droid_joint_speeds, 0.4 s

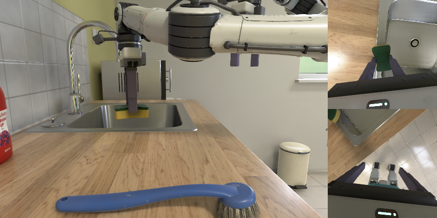R joints 126 0 -90 78 -55 97 -100, 367 68 1104, 0 0 -100, 0 -100 0, 128. L joints 92 42 -72 61 -98 108 -102, 570 365 976, -1 0 -100, 86 -50 -1, 47. Torso joints 308. Camera 50 750 1085, 70 -70 -18, -71 -71 -1

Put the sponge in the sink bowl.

[0.00, 0.00, 0.00, 0.00, 0.00, 0.00, 0.00, 0.00, 0.02, -0.18, -0.02, -0.14, -0.02, -0.02, 0.04, 0.64, 0.000]
